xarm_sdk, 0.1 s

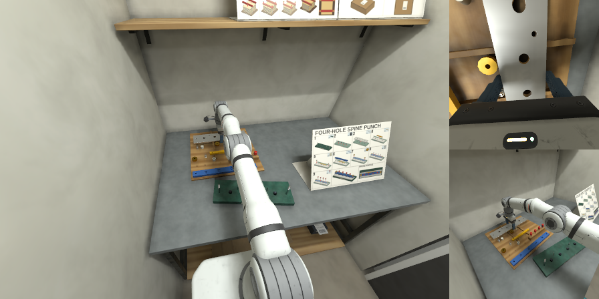R 854 15 36, 11 0 -99, 99 0 11, 80. Base. Camera 8 136 692, 73 -13 -67, -17 -98 0
arm.set_servo_cartesian([854.4, 14.6, 36.0, 173.6, -0.2, 89.8])
arm.set_gripper_position(619)
base.move(0.0, 0.0, 0.0)

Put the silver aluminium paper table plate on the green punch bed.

arm.set_servo_cartesian([846.3, 13.0, 67.5, 173.3, -0.2, 89.8])
arm.set_gripper_position(531)
base.move(-0.1, 0.0, 0.0)
